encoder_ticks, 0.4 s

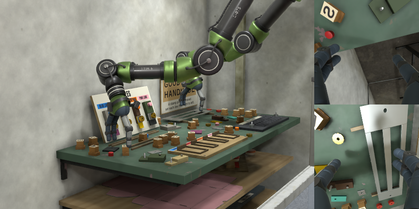R joints 1 35 48 3 -114 6, 629 -228 81, 14 -2 -99, 98 -12 15, 98, tips 0 -58 146, 12 57 147, -12 57 147. L joints 33 23 67 -33 -112 -59, 457 529 81, 1 0 -100, -94 34 0, 98, tips 0 58 146, 12 -57 147, -12 -57 147. Torso joints 816. Base. Camera -513 1664 435, 57 -80 -16, -81 -58 -1
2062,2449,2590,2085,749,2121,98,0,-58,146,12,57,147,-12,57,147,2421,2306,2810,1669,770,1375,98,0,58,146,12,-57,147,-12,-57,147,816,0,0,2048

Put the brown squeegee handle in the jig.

2106,2402,2671,2187,745,2310,64,0,-40,139,12,38,139,-12,39,140,2223,2169,3006,1606,869,1132,65,0,41,140,12,-39,140,-12,-39,140,816,0,0,2048
